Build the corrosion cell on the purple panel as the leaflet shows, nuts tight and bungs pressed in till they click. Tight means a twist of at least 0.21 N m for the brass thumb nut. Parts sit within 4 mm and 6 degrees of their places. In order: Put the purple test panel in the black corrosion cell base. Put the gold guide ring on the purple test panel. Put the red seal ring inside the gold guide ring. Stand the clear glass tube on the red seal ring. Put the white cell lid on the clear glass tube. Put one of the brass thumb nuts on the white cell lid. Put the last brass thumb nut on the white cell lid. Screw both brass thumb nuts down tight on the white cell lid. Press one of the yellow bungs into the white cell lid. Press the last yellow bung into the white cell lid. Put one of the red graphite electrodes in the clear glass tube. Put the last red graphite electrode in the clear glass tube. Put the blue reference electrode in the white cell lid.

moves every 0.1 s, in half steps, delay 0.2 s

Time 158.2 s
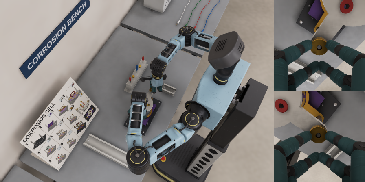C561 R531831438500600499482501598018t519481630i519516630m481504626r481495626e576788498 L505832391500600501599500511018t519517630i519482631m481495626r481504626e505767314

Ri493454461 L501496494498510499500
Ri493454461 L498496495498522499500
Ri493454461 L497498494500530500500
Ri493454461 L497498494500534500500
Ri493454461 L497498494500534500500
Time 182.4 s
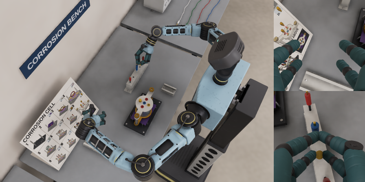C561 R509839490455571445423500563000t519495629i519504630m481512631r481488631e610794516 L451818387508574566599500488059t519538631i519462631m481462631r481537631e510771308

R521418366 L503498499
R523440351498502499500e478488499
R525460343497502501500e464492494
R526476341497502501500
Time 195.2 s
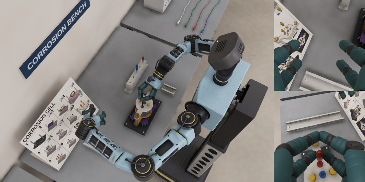C561 R511809408445557439426501567000t519496629i519505630m481511631r481489631e586804499 L451818387508574566599500488059t519538631i519462631m481462631r481537631e510771308

R504562500
R504552500e514514499
R504538502500502500500e512508500
R504522502
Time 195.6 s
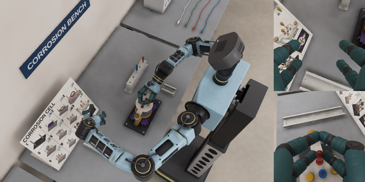C561 R511820409445556439426500567000t519496629i519505630m481511631r481489631e591808498 L451817387508574566599500488059t519538631i519462631m481462631r481537631e510771308

R504510502
hold
hold
hold
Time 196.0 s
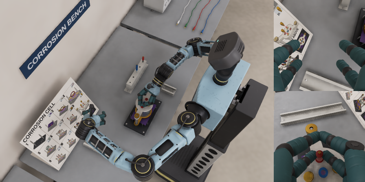C561 R511825409444556439426500567000t519496629i519505630m481511631r481489631e592810498 L451817387508574566599500488059t519538631i519462631m481462631r481537631e510771308

Rt500521487i500468475r500537474
Rt500514492i500476484m500472483r500528483
R502496501t500499499i500495496m500490495r500510495
Rt500488502i500510501m500504500r500496500
Rt500488502i500512501m500506500r500494500
Ri500511502m500506501r500494500
hold
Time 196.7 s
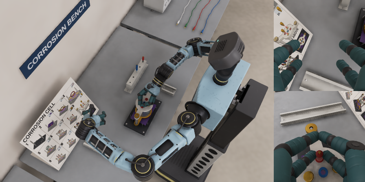C561 R511825409444557439426500567000t519492629i519506629m481513631r481488631e592809498 L451817387508574566599500488059t519538631i519462631m481462631r481537631e510771308

Rt500499500m500501500r500498500
R504500500
Rr500501500
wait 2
R503478499
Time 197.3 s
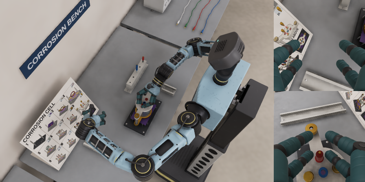C561 R511825409444557439426500567017t519483631i519517631m481517631r481483631e592810498 L451817387508574566599500488059t519538631i519462631m481462631r481537631e510771308

R504458502
R503448511500504500500
R503454524500508500500t500498500i500502500m500502500r500499500
R502472554500520500500
R504486584500534500500t500499500m500501500
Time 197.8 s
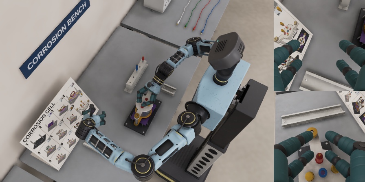C561 R511820409444557439427500568018t519483631i519517631m481517631r481483631e591808498 L451818387508574566599500488059t519538631i519462631m481462631r481537631e510771308

R506500618499548502500r500499500
R508508639499556502500e583502539
R507514652499560502500e588500535
R505520656502562501500e584498530
